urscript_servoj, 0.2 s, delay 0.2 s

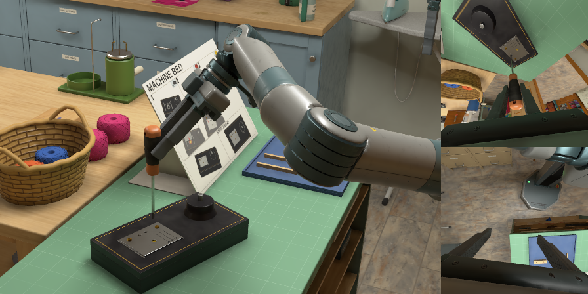R joints 150 62 -106 121 -46 108 -118, 364 -337 295, 0 0 -100, 0 100 0, 128. L joints 138 64 -119 109 -109 97 -94, 606 549 245, 43 51 -74, -77 64 0, 33. Torso joints 600. Base. Camera -193 1541 843, 50 -76 -42, -83 -56 3
servoj([2.6189, 1.0807, -1.8459, 2.1059, -0.8101, 1.8844, -2.0604]) # right
rq_move(0) # right
servoj([2.4076, 1.1228, -2.0838, 1.9105, -1.9092, 1.6863, -1.6382]) # left
rq_move(190) # left
set_torso([0.600])
set_base([0.000, 0.000, 0.0000])

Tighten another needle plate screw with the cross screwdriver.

servoj([2.6192, 1.0820, -1.8457, 2.1071, -0.8097, 1.8841, -2.0601]) # right
servoj([2.3795, 1.0860, -2.0878, 1.9643, -1.8984, 1.7355, -1.4889]) # left
rq_move(254) # left
set_base([0.000, 0.000, -0.0001])
